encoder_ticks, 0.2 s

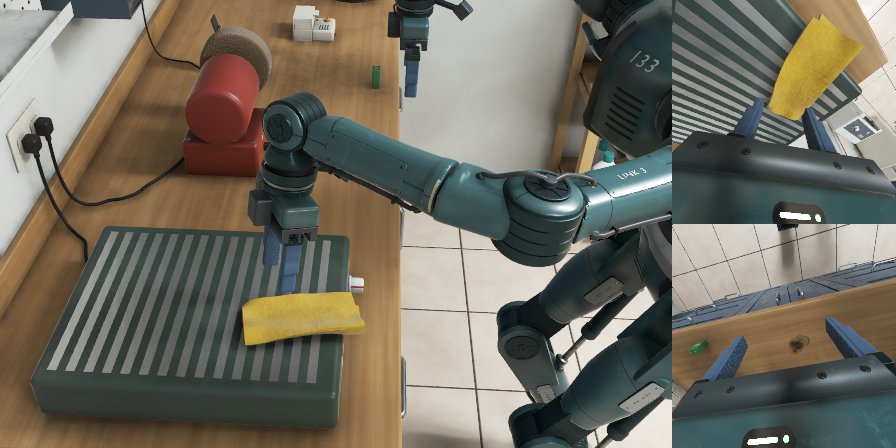R joints 101 51 -89 109 -80 97 -122, 429 -217 171, 0 0 -100, 0 100 0, 110. L joints 95 36 -88 64 -101 95 -127, 608 304 149, 11 18 -98, -44 89 11, 54. Torso joints 382. Camera 487 1044 818, 5 -78 -62, -100 -6 0
3202,2633,1037,3285,1139,3153,661,110,3128,2453,1047,2778,902,3131,606,54,382

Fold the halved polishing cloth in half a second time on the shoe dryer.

3202,2633,1036,3286,1138,3153,661,110,3121,2524,1061,2888,903,3089,730,54,382
